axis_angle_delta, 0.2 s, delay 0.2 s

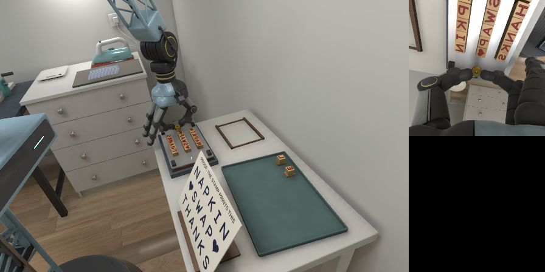R 500 353 41, 1 0 -100, -92 -38 0, 14, tips 0 -21 158, 30 108 170, 0 17 160, -30 106 170. Base. Camera 583 -400 502, 1 82 -57, 99 -9 -12

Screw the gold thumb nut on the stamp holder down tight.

position: 0.0 0.1 -0.1; rotation: 0.02 0.00 -1.00 21.1; gripper: 0.0; thumb: 0.0 0.4 -0.2; index: 0.0 -1.0 0.5; middle: 0.0 -0.7 -0.3; ring: 0.0 -0.8 0.5
base: 0.0 0.0 0.0
